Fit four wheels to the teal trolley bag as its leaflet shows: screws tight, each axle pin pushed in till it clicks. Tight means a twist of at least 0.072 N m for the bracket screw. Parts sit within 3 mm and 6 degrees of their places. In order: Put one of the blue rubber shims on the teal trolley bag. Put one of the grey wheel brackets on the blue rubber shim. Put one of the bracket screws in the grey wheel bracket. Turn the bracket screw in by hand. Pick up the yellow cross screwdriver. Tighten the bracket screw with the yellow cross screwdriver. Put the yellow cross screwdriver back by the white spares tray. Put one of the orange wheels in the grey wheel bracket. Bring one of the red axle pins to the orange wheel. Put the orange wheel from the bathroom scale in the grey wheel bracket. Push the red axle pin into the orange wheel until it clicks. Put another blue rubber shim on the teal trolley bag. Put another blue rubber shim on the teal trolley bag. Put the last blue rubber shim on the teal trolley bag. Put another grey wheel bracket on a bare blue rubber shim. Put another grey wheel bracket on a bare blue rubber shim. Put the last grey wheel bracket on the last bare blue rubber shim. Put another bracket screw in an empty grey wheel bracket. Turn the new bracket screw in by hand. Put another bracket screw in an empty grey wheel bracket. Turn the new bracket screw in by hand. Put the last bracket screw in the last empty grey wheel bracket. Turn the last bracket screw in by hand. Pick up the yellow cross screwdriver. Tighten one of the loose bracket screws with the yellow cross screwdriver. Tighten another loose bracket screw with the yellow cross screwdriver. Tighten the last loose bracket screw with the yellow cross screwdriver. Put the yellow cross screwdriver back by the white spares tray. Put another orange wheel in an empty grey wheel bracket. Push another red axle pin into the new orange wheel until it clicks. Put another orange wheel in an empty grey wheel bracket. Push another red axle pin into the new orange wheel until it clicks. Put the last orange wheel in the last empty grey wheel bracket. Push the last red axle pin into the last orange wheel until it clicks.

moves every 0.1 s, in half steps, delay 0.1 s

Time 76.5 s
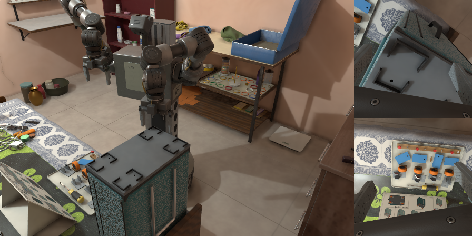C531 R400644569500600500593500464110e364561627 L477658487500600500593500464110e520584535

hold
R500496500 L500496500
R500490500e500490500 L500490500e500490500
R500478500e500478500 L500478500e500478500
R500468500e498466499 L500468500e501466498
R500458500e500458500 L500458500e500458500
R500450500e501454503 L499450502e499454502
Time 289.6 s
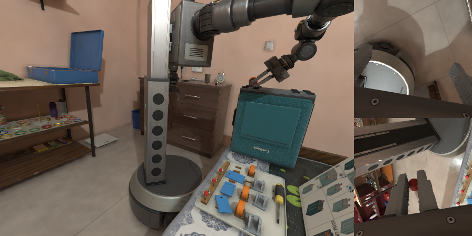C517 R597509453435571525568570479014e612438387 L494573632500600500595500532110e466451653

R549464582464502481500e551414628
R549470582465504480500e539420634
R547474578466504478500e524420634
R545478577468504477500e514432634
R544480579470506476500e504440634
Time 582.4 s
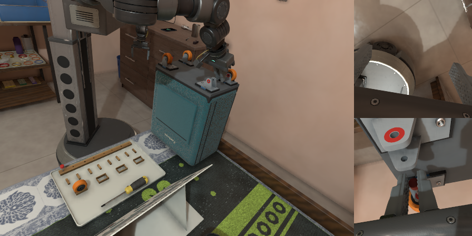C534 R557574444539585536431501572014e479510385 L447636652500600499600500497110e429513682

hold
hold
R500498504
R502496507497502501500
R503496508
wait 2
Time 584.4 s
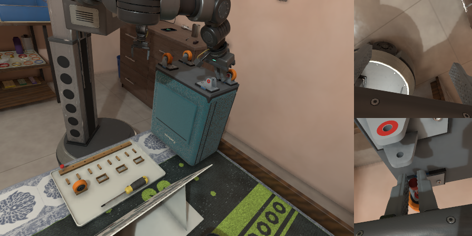C534 R558574446539585535432501574014e481510387 L447636652500600499600500497110e429513682

R514500514
R511500511
hold
hold
R500500500
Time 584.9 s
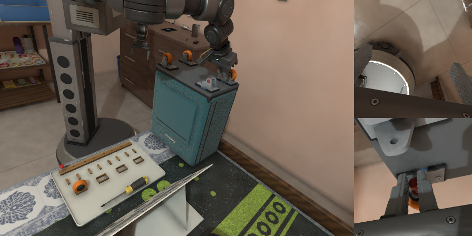C534 R560574448538586534432501574014e484510389 L447636652500600499600500497110e429513682

hold
R505500504
R511500511
R521498519
R529498526
R525496525
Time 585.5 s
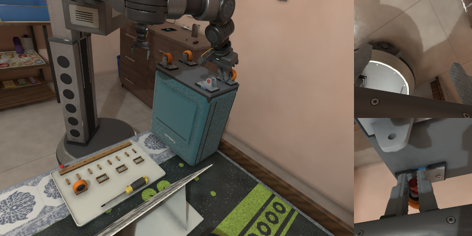C534 R562574450537586534432500574014e486510392 L447636652500600499600500497110e429513682

R520496521
R513498511501500496500
R501498503 L499500502
R496500499
R496500499
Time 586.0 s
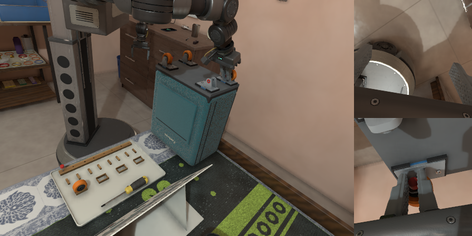C534 R564574452538586534432501574014e487510393 L447636652500600499600500497110e429513682

R497500497 L501500498
hold
hold
R496500499500500500510 L500500500
R496500499500500500508
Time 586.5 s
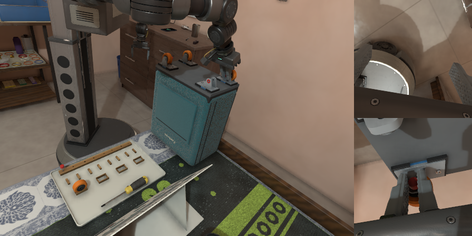C534 R564574452539585535432501574014e487510392 L447636652500600499600500497110e429513682

hold
hold
R499498497
R493500491
R486500486
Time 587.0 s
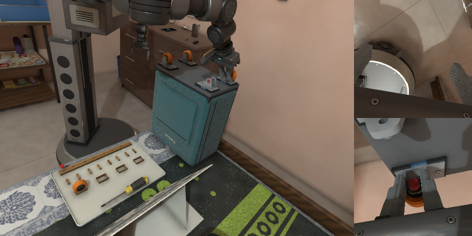C534 R563574451539585534432501574022e486510391 L447636652500600499600500497110e429513682

R488500487
R493498495
hold
hold
hold
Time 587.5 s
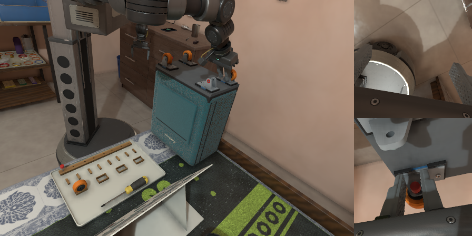C534 R562574450539585534432501574022e485510390 L447636652500600499600500497110e429513682

R501500498500500500488
hold
R500500500
hold
R499500502
R503500503
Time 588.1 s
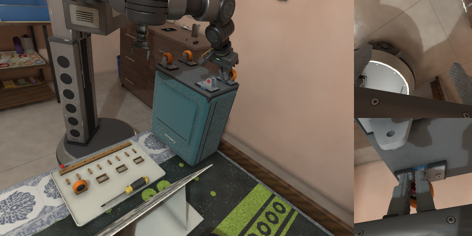C534 R562574449539585534432501574009e485510390 L447636652500600499600500497110e429513682

R506500507
R511498511
R513498511
R513496511
R506498507e501490503
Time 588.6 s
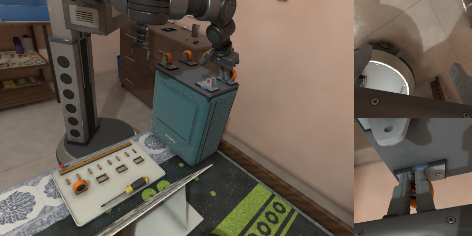C534 R563574450538586534433501574009e486510392 L447636652500600500600500497110e429513682

R499498502e495494496 L499502502
R496500499
hold
R497502497 L502500501
hold
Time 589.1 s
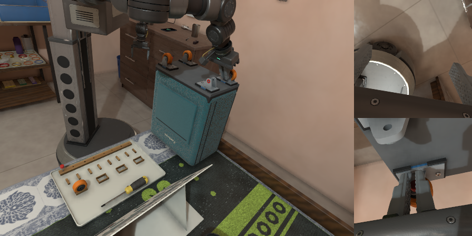C534 R562574450539586534432501574009e486509391 L447636652500600499600500497110e429513682

hold
hold
hold
R500500500500500500525
hold
hold
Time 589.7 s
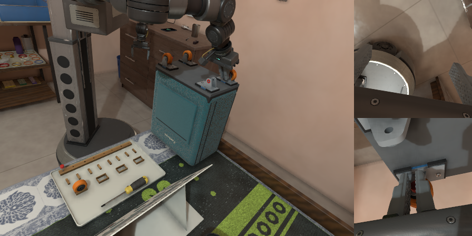C534 R562574450539585534432501574022e485510390 L447636652500600499600500497110e429513682

hold
hold
hold
R497490497
R490472492
R488444487
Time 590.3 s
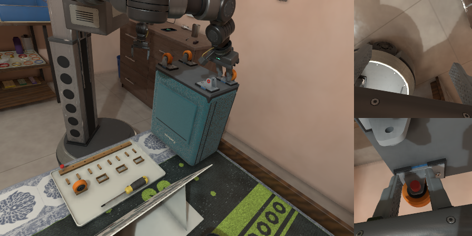C534 R561572449539585534432501574034e484508390 L447636652500600499600500497110e429513682

R491420486
R490408475499500502500
R484408457499500508500
R472428433498500510500
R456462414498500510500e455468467
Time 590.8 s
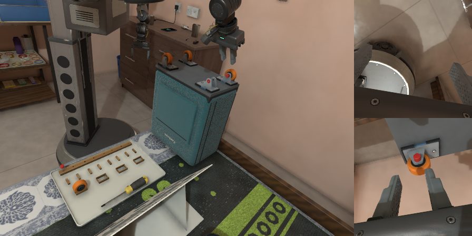C534 R558551441536587534432499574034e480498387 L447636652500600499600500497110e429513682

R439500403498500512500e442486456
R432528405498500512500e436496454 L499498497
R427548416496498511500e438508456
R428558425496498509500e439520459
R425566432496500511500e440526462
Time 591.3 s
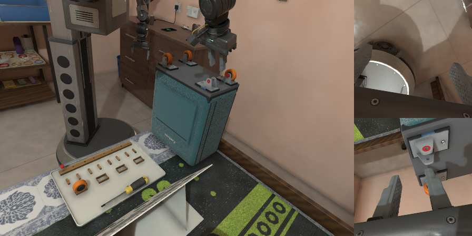C534 R541558418528591532432495573034e464498376 L447636652500600499600500497110e429513682

R424570436496500511500
R424572443496500509500
R420574446495498509500
R421574450495498509500
R420576452495498509500
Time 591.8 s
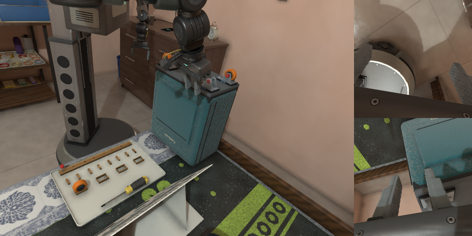C534 R519578403520594528432492573034e449506368 L447636652500600499600500497110e429513682

R419578454495500509500
R418580457495500509500
R419578460495500509500
R418580464493498508500
R417580466493498506500
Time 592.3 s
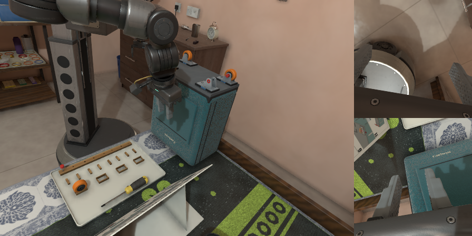C534 R499598393513597523432492573034e434513364 L447636652500600499600500497110e429513682

R417580466493500506500
R414580467493500506500
R415580469493498506500
R416580474492498505500
R416580474492500505500
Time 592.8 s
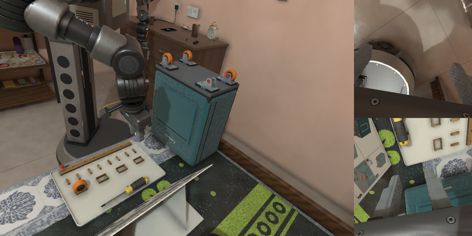C534 R477619385507598517432492573034e423516362 L447636652500600499600500497110e429513682

R415580476492500505500
R415580476492500505500
R414580478490500505500
R414580479490500505500
R414578484490498503500
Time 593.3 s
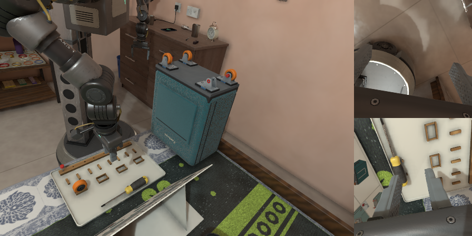C534 R456639379503600509432495573034e419519363 L447636652500600499600500497110e429513682

R414580484490498503500
R414578484490500503500
R417576487490500503500
R426570491490500503500
R440560494493500502500e508542507
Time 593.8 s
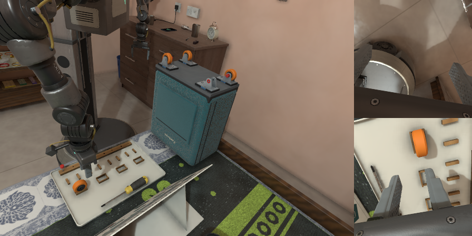C534 R437657377500600502432499573034e423527364 L447636652500600499600500497110e429513682

R461538496496500500500
R480516496
hold
R500500500
hold
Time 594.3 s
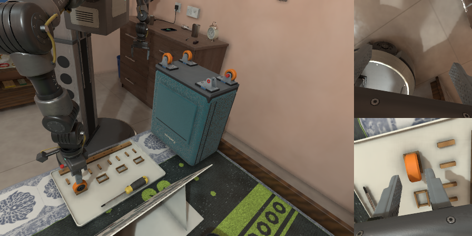C534 R432662376500600500432500573034e422531364 L447636652500600499600500497110e429513682

R499504502
R503522503498500499500
R506540507
R507544505
R504532501
